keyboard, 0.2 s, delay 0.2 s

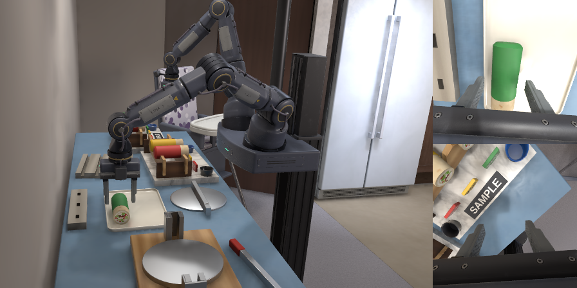R -192 419 1976, 0 100 0, 45 0 89, 65. L -254 532 1153, 0 100 0, 96 0 27, 65. Base. Camera 590, 2 29 96, 100 -6 0

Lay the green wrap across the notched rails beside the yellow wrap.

L> f6
